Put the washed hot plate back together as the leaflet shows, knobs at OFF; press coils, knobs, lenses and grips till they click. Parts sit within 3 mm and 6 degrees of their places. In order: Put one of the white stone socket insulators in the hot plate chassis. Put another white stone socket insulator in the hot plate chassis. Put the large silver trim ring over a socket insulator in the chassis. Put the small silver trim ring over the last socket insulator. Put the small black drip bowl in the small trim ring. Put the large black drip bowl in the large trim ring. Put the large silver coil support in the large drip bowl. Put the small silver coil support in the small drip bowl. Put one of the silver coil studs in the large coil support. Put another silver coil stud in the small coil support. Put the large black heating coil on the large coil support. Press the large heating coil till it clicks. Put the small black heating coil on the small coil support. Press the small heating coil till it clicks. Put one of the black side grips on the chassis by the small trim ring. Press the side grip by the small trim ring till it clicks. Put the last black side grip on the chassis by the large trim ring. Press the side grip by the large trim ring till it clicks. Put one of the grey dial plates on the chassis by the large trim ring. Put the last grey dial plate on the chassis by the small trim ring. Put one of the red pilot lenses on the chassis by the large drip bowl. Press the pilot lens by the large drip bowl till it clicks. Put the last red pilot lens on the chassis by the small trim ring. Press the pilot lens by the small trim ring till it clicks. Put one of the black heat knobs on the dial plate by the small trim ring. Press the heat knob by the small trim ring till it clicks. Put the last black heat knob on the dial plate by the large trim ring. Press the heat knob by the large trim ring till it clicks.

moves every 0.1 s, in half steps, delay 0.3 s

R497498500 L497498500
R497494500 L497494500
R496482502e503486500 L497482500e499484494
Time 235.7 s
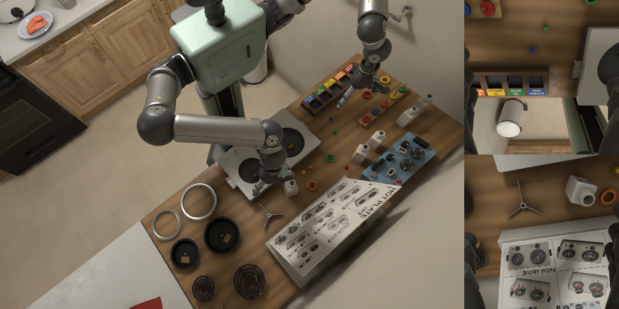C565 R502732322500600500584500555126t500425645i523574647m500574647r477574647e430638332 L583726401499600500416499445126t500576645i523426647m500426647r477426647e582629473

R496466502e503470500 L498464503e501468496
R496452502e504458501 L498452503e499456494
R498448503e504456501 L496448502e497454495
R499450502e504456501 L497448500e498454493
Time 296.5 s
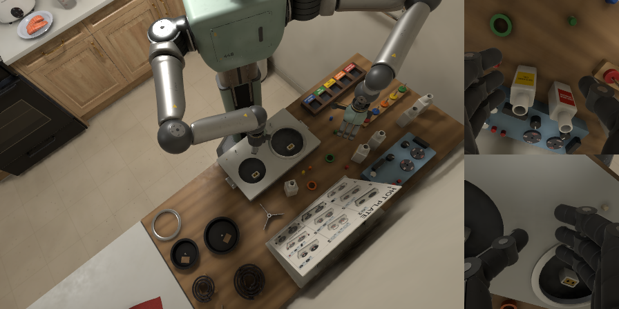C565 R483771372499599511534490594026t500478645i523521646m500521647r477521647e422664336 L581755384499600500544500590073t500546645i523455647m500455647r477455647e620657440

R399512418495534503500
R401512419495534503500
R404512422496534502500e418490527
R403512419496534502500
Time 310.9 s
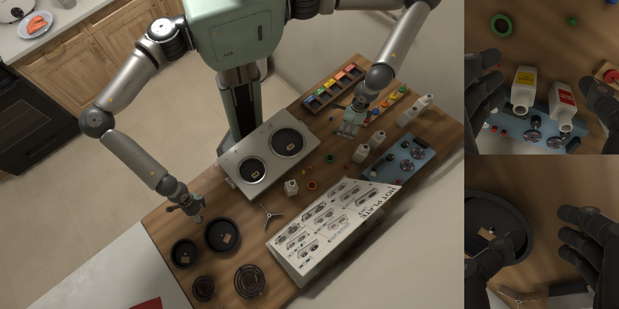C565 R421777299511598487467516593032t500474644i523523646m500524646r477524647e369662353 L580754384500600500544500590073t500546645i523455647m500455647r477455647e620656440

R441522436487486500500
R461534459492490501500
R484524485494496501500e510526497
R497506498
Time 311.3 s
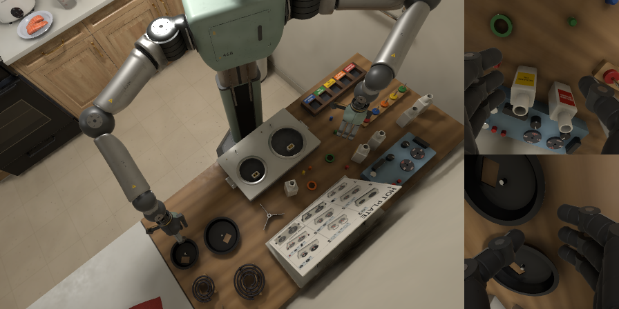C565 R402779279514597478457526586032t500474644i523523646m500524646r477524647e371665352 L580754384500600500544500590073t500546645i523455647m500455647r477455647e620656440

R499498504
R502496504
hold
hold
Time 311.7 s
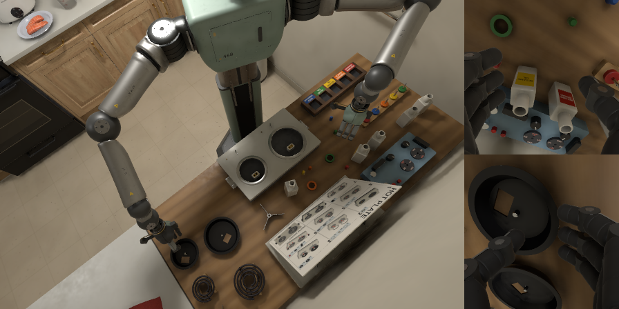C565 R399784275514596476454528584032t500474644i523523646m500524646r477524647e371668352 L580754384500600500544500590073t500546645i523455647m500455647r477455647e620657440

R503500502
R503498502
R503498502
hold
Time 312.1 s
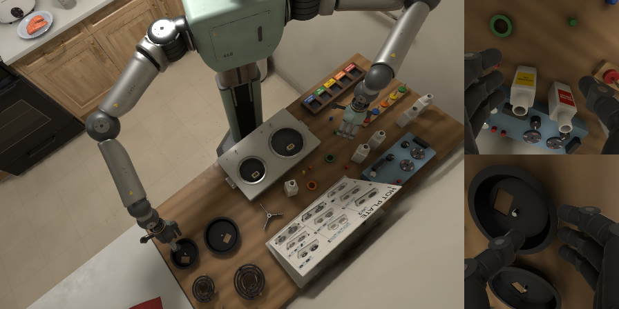C565 R399784276514596476454528584032t500474644i523523646m500524646r477524647e372668352 L580754384500600500544500590073t500546645i523455647m500455647r477455647e620657440

hold
hold
R498514503499500502500
R495530506499502502500
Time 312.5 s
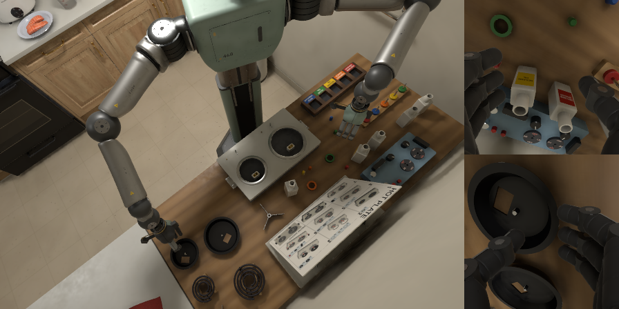C565 R400784276514596476454528584032t500474644i523523646m500524646r477524647e372668352 L580754384500600500544500590073t500546645i523455647m500455647r477455647e620657440

R497534508
R499526504
R502522501
R500522503
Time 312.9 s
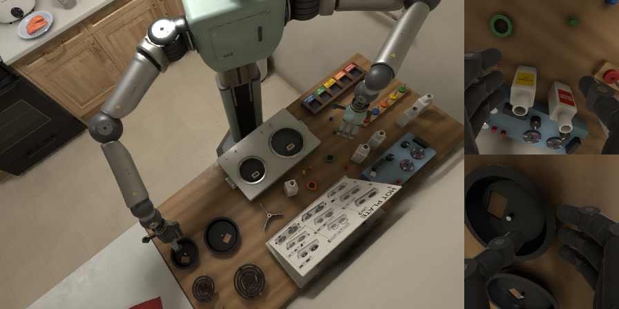C565 R399788276514596476454528584032t500474644i523523646m500524646r477524647e373670352 L580754384500600500544500590073t500546645i523455647m500455647r477455647e620657440

R499512502
hold
hold
hold
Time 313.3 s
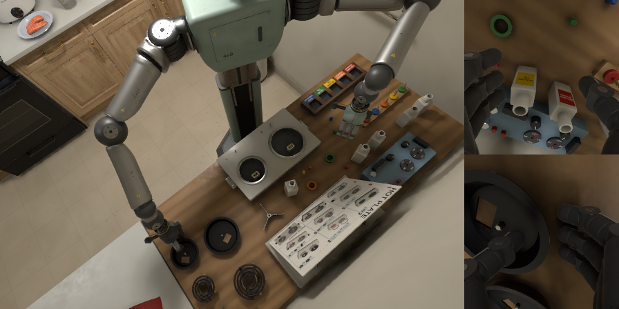C565 R399794276514596475454528584032t500474644i523523646m500524646r477524647e375675351 L580754384500600500544500590073t500546645i523455647m500455647r477455647e620657440

hold
hold
R499496502
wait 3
Rt500502500i500497500m500498500r500497500
Rt500504500i500496500m500496500r500495500
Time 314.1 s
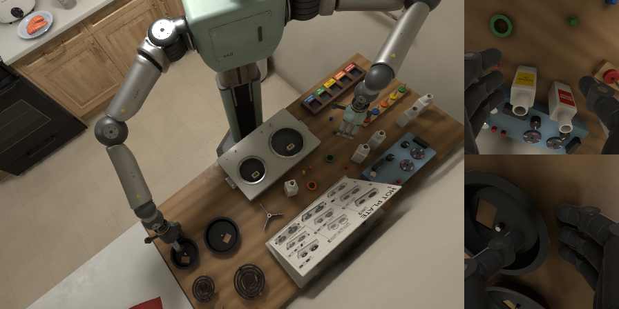C565 R399793276514596475454528584032t500474644i523523646m500524646r477524647e375674351 L580754384500600500544500590073t500546645i523455647m500455647r477455647e620657440

Ri500496500
Rt500504500i500496500m500496500r500495500
Rt500504500i500496500m500496500r500495500
Ri500496500r500495500
Rt500504500i500496500m500496500r500495500
Ri500496500r500495500
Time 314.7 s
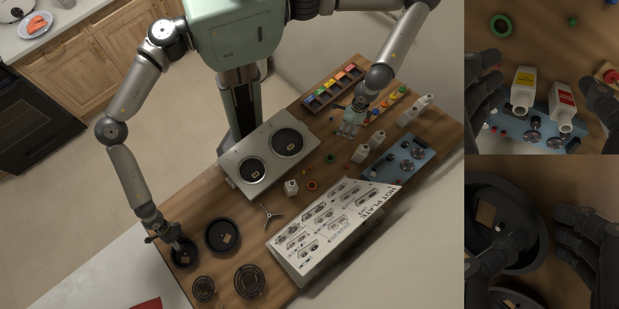C565 R399793276514596475454528584024t500478644i523519646m500519646r477518647e375674351 L580754384500600500544500590073t500546645i523455647m500455647r477455647e620657440

Rt500504500i500496500m500496500r500495500
Ri500496500m500496500r500495500
Rt500504501i500496501m500496501r500495500
Rt500504501i500496501m500496501r500495500
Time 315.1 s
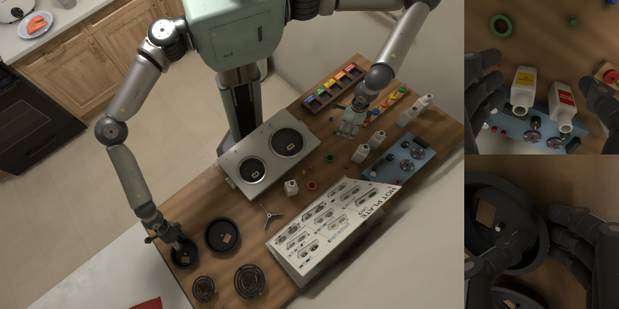C565 R399793276514596475454528584016t500482644i523514646m500515646r477512647e375674351 L580754384500600500544500590073t500546645i523455647m500455647r477455647e620657440

Rt500504500i500495500m500496500r500495500
Rt500505500i500494500m500494500
Rt500503500m500494500r500499500
Rt500501499i500499499m500499499r500498499
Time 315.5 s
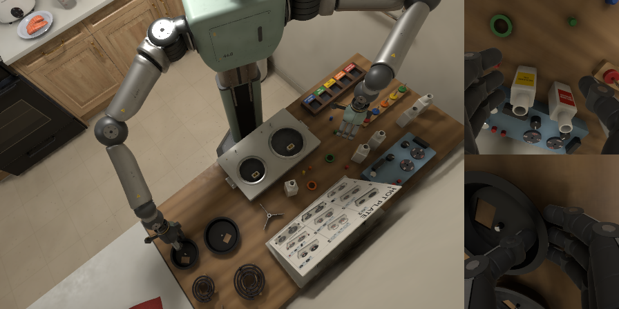C565 R399793276514596475454528584008t500486645i523510647m500512647r477508647e375674351 L580754384500600500544500590073t500546645i523455647m500455647r477455647e620657440

Rt500512494i500494496m500495496r500492496
Rt500523487i500489494m500489494r500486493
Rt500528483i500485493m500485493r500484492
Ri500486493m500485493
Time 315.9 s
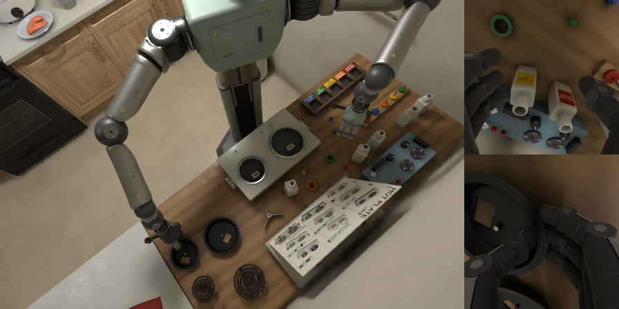C565 R399793276514596475454528584003t500488645i523506647m500508647r477505647e375674351 L580754384500600500544500590073t500546645i523455647m500455647r477455647e620657440

hold
hold
R500488503
R500474503
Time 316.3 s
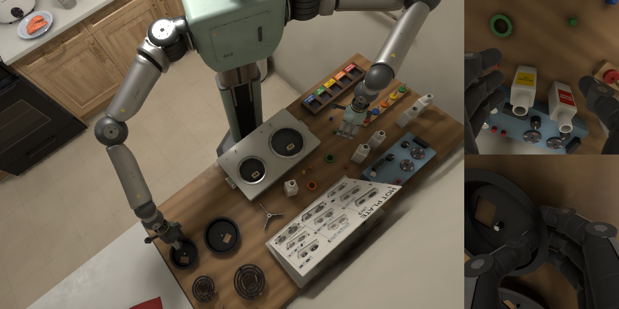C565 R399794276513596475454528584000t500491643i523504646m500507646r477502646e375674351 L580754384500600500544500590073t500546645i523455647m500455647r477455647e620657440

R500448503500498500500
R506430512500494500500
R528436535502488501500
R552456564502482501500
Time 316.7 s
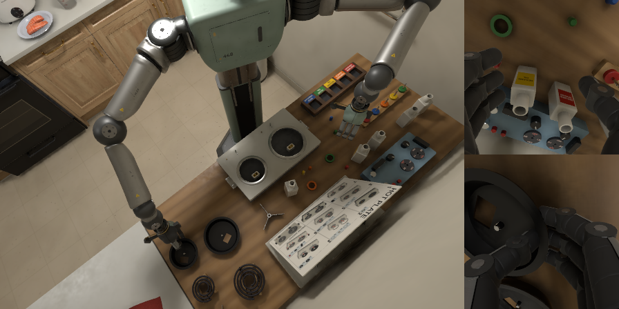C565 R399790276513596476454528584000t500491643i523504646m500507646r477502646e373671352 L580754384500600500544500590073t500546645i523455647m500455647r477455647e620657440

R566472578502480501500
R569480580503480502500
R568484579503480502500
R569484580502480501500e497486500
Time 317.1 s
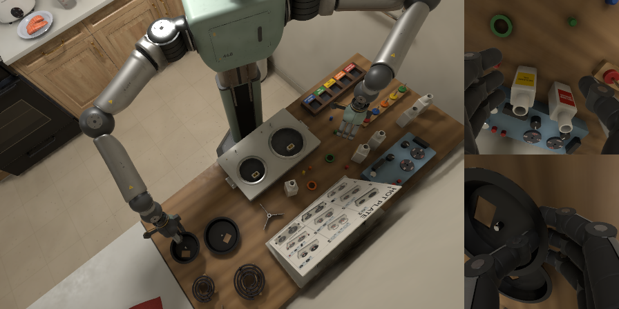C565 R406779285515596478446527580000t500491643i523504646m500507646r477502646e365664356 L580754384500600500544500590073t500546645i523455647m500455647r477455647e620657440

R568484582503480500500 Le498498496
R568484582504480501500
R570484583503480502500
R568486582503480502500
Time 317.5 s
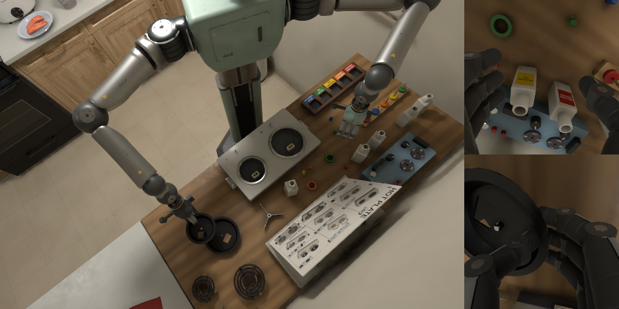C565 R421775302516597481434525571000t500491643i523504646m500507646r477502646e364661357 L580755384500600500544500590073t500546645i523455647m500455647r477455647e620657440

R569484580502480501500
R569484580502480501500
R568484579502480501500
R568484582503480502500
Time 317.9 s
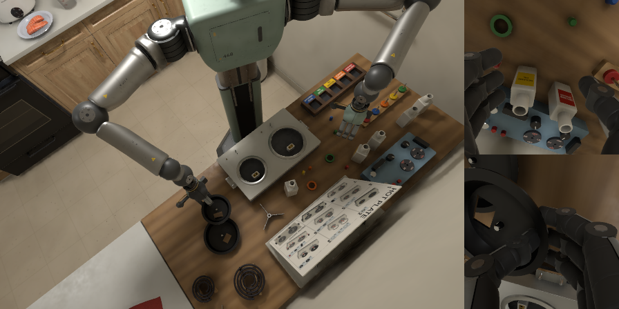C565 R436772320517598486424522561000t500491643i523504646m500507646r477502646e367660354 L580754384500600500544500590073t500546645i523455647m500455647r477455647e620657440

R568484582503480502500
R569484580502480501500e562496463
R568484579500480503500e577496461
R561488574500480503500e577498464
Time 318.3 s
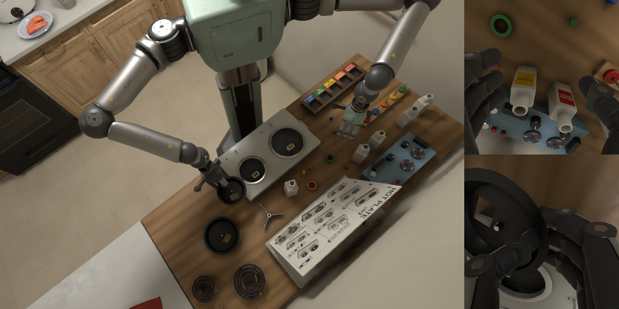C565 R449770335517598489416520551000t500491643i523504646m500507646r477502646e373660350 L580754384500600500544500590073t500546645i523455647m500455647r477455647e620657440

R548508558502484501500
R529526538502490501500
R511522519
R501508506501498498500
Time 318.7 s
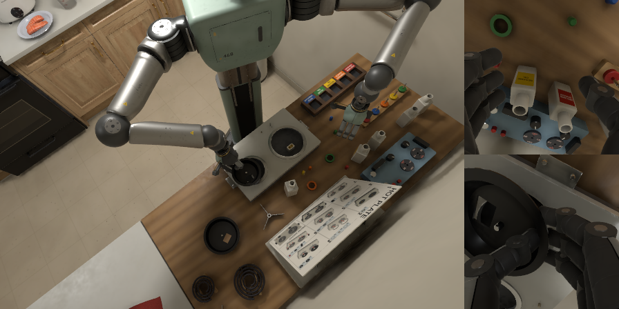C565 R466767353516598493408518536000t500491643i523504646m500507646r477502646e392660341 L581754384499600500544500590073t500546645i523455647m500455647r477455647e620656440

hold
hold
hold
hold
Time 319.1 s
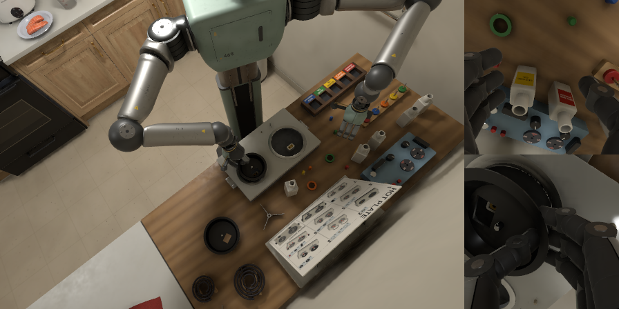C565 R469771356516599494407517533000t500491643i523504646m500507646r477502646e395663340 L581755384499600500544500590073t500546645i523455647m500455647r477455647e620656440

R497506500499500502500
R494514498t500525485m500484492
R496510499499498502500
hold
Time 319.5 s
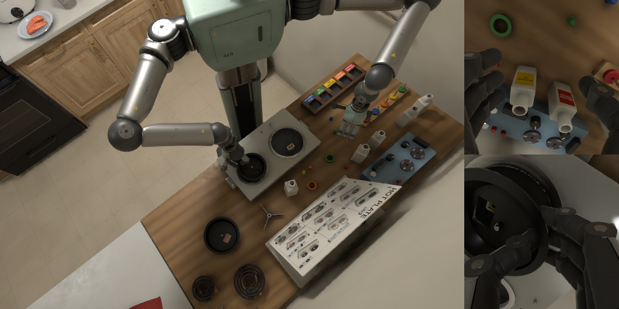C565 R469771356516598494407517533000t500491643i523504646m500507646r477502646e395663340 L581754384499600500544500590073t500546645i523455647m500455647r477455647e620656440

hold
R499498502
hold
R497504500
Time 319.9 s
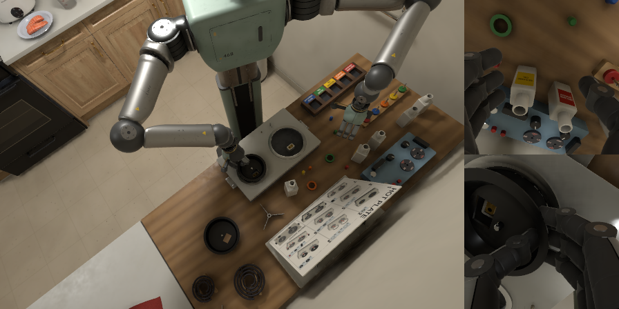C565 R468773356515599494407516532000t500491643i523504646m500507645r477502646e396664340 L581754384499600500544500590073t500546645i523455647m500455647r477455647e620656440

R497510500
R499514502
R499516502500500497500
R499516502
R497514500
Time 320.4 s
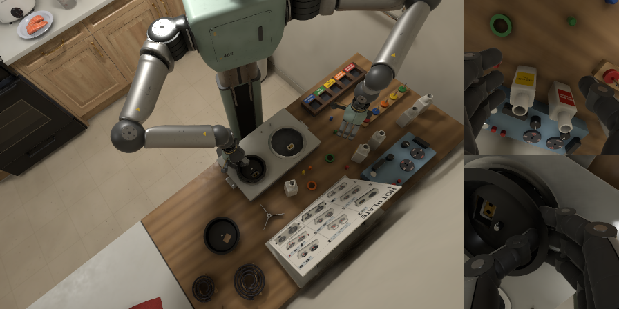C565 R468774356515599494407516532000t500491643i523504646m500507645r477502646e396665340 L581754384499600500544500590073t500546645i523455647m500455647r477455647e620656440

R499508502
R498502503
hold
hold
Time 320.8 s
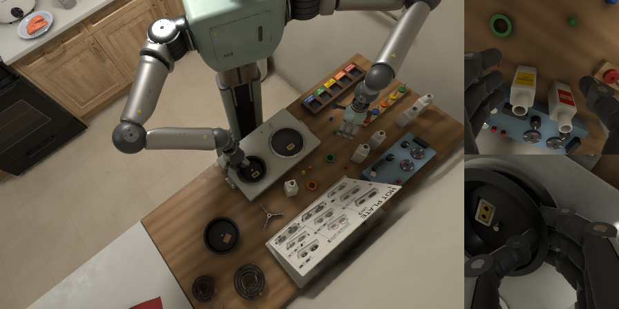C565 R468778356516599494407517532000t500491643i523504646m500507645r477502646e396668341 L581754384499600500544500590073t500546645i523455647m500455647r477455647e620656440

hold
hold
R497500500
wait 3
Rt500513494i500493497m500492497r500493497
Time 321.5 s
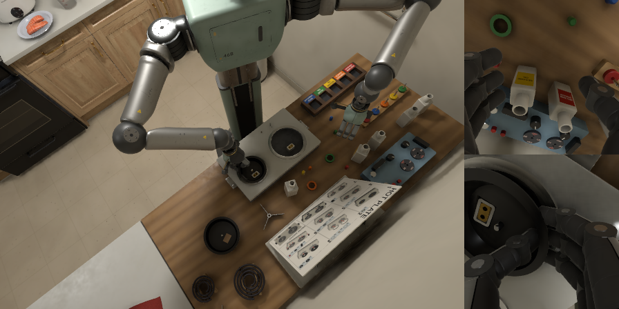C565 R468778356516599494407517532000t500491643i523504646m500507645r477502646e395668341 L581754384499600500544500590073t500546645i523455647m500455647r477455647e620656440

Rt500501500i500499500m500499500r500499500
Rt500499500i500501500m500501500r500501500
hold
Rt500500499i500501499m500501499r500501499
Rt500500499
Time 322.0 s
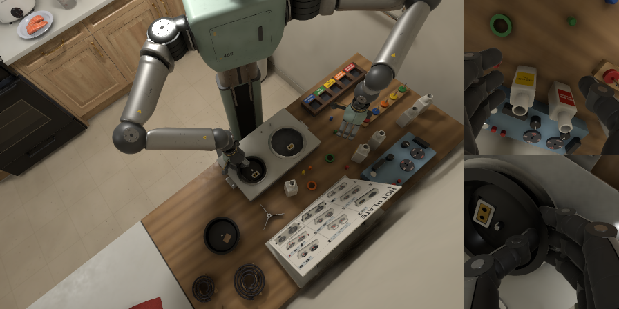C565 R468778356516599494407517532002t500489644i523505646m500508646r477504646e395668341 L581754384499600500544500590073t500546645i523455647m500455647r477455647e620656440

Rt500496500i500505500m500505500r500505500
Rt500489500i500513500m500511501r500515500
Rt500485501i500516501m500513501r500518501
Rt500486501i500514501m500514501r500516501
Rt500492501i500509501m500513501r500511501
Rt500497500i500505500m500511501
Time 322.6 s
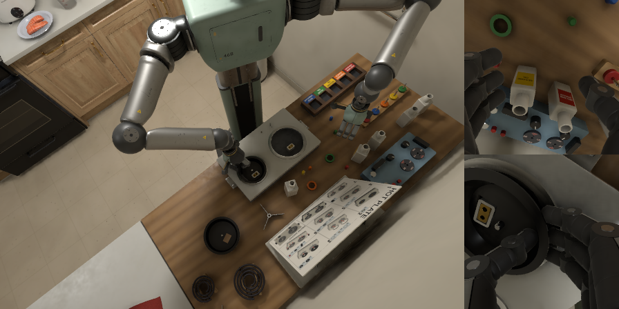C565 R468778356516598494407517532010t500485644i523511646m500513645r477509646e395668341 L581754384499600500544500590073t500546645i523455647m500455647r477455647e620656440

Rm500502500r500502500
Rm500498500
Rm500497500
hold
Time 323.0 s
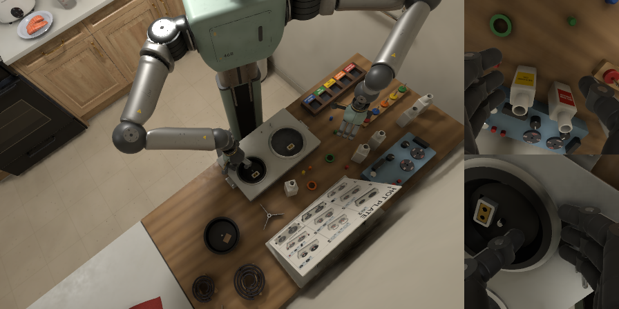C565 R468778356516598494407517532037t500473645i523525646m500528646r477525647e395668341 L581755384499600500544500590073t500546645i523455647m500455647r477455647e620656440

R498498503
R499496502
hold
R499496502
R498492503
R496484502
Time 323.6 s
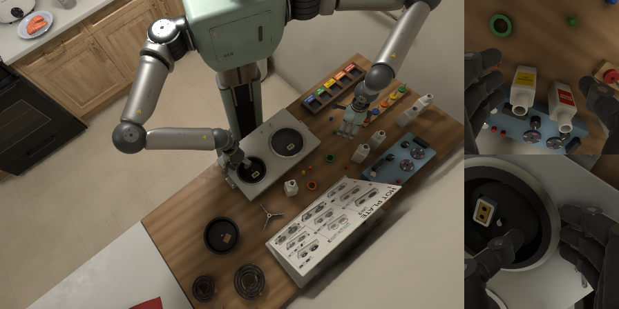C565 R468778356516598494407517532034t500473645i523525646m500525646r477525647e395668341 L581755384499600500544500590073t500546645i523455647m500455647r477455647e620656440

R497484500
R499490502
hold
hold
